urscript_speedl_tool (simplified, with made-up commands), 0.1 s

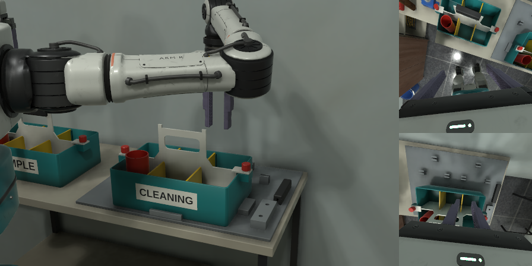R 39 352 1077, -1 100 0, 92 1 -39, 36. L -490 229 1050, 0 100 0, 100 0 7, 128. Base. Camera 1376, -1 33 94, 100 2 0

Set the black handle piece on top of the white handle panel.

right: speedl(in_tool([0.055, 0.213, 0.059, 0.00, 0.00, 0.00]), a=5)
right: rq_move(183)
left: speedl(in_tool([0.000, 0.000, 0.000, 0.00, 0.00, 0.00]), a=5)
left: rq_move(0)
set_base([0.000, 0.000, 0.00])
